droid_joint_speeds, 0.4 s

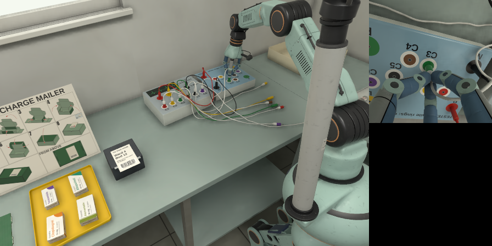R joints 12 43 65 10 64 -89, 610 -93 102, 3 13 -99, 29 95 13, 2, tips 0 -8 147, 8 5 148, -9 5 147. Torso joints 269. Base. Camera -297 667 785, 67 -35 -65, -51 -86 -6

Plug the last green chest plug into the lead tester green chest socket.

[0.00, 0.04, 0.02, 0.01, -0.07, -0.01, 1.00, 0.000, 0.022, -0.013, -0.028, -0.015, -0.019, 0.027, -0.013, -0.018, 0.000, 0.000, 0.000, 0.000]
